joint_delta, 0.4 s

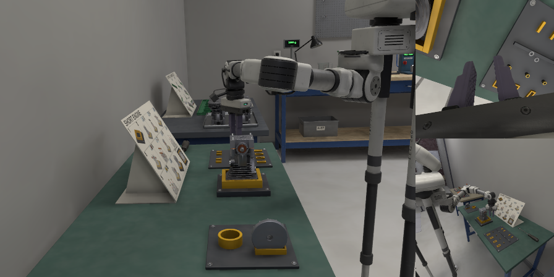R joints -42 99 86 121 80 88 62, 631 -136 980, 1 0 -100, 62 -78 1, 24. Torso joints 667. Base. Camera 666 1247 1290, 5 -97 -23, -100 -4 -4

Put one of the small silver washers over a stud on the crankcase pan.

R643449574427573466706500 B500500500
